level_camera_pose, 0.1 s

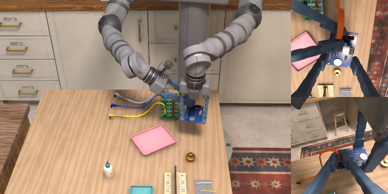R 138 967 1170, 82 53 -20, -21 -4 -98, 4. L 141 985 1106, 0 100 0, 98 0 -22, 59. Camera 1091, -2 63 78, 100 3 0
R535742543582553480479496402004 L535746526500600500598500478059

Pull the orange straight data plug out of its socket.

R535741543583553481480495402000 L535746526500600500598500478050
